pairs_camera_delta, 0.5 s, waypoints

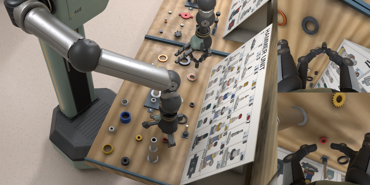R 106 175 1290, 0 62 78, -31 -75 59, 33, tips 0 -26 129, 23 103 129, 0 25 131, -23 103 129. L 268 -151 1486, 1 63 78, 100 2 -3, 6, tips 0 14 145, 23 -96 135, 0 -10 146, -23 -96 135. Camera 1945, 0 -62 -78

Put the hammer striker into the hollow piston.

R: position x=+0 y=+0 z=+0 grip=-1 thumb thumb_x=+0 thumb_y=+0 thumb_z=+0 index index_x=+0 index_y=-1 index_z=+0 middle middle_x=+0 middle_y=+1 middle_z=+0 ring ring_x=+0 ring_y=-1 ring_z=+0 | L: position x=-93 y=+41 z=-69 rotation rx=+0.1 ry=-0.1 rz=+0.1 grip=-6 thumb thumb_x=+0 thumb_y=-10 thumb_z=-4 index index_x=+0 index_y=+11 index_z=+7 middle middle_x=+0 middle_y=+17 middle_z=-8 ring ring_x=+0 ring_y=+11 ring_z=+7
